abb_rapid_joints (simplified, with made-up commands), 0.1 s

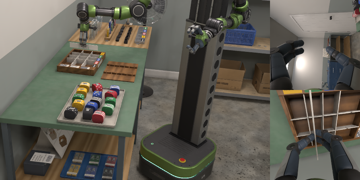R joints 40 20 73 -30 -101 -77, 438 -567 107, 13 8 -99, 83 54 15, 0, tips 0 -7 144, 12 7 147, -12 7 146. L joints 3 -41 136 2 -35 -10, 441 220 349, 99 -6 16, 17 11 -98, 55, tips 0 37 135, 12 -35 135, -12 -36 136. Torso joints 817. Base. Camera 1849 1064 845, -69 -57 -44, -66 75 7
T_ROB_R: MoveAbsJ [40.1,19.8,73.1,-30.4,-101.2,-76.8], v10, fine, tool0;
T_ROB_R: g_MoveTo 0.0;
T_ROB_R: Set_thumb [0.0,-7.1,144.5];
T_ROB_R: Set_index [11.5,6.8,146.8];
T_ROB_R: Set_middle [-11.5,7.0,146.2];
T_ROB_L: MoveAbsJ [2.7,-40.7,135.6,1.7,-35.3,-9.6], v10, fine, tool0;
T_ROB_L: g_MoveTo 55.5;
T_ROB_L: Set_thumb [0.0,36.9,134.8];
T_ROB_L: Set_index [11.5,-35.4,135.5];
T_ROB_L: Set_middle [-11.5,-35.9,135.6];
Set_torso [817.1];
Set_base [0.0,0.0,0.0];

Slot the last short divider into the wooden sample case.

T_ROB_R: MoveAbsJ [40.1,19.8,73.0,-30.3,-101.3,-76.3], v10, fine, tool0;
T_ROB_R: Set_thumb [0.0,12.3,133.7];
T_ROB_R: Set_index [11.5,-11.0,138.0];
T_ROB_R: Set_middle [-11.5,-7.9,138.7];
T_ROB_L: MoveAbsJ [2.7,-40.7,135.6,1.7,-35.3,-9.7], v10, fine, tool0;
T_ROB_L: g_MoveTo 55.2;
T_ROB_L: Set_thumb [0.0,36.9,134.4];
T_ROB_L: Set_index [11.5,-35.7,135.5];
T_ROB_L: Set_middle [-11.5,-36.3,135.6];
Set_base [0.0,-0.1,0.0];
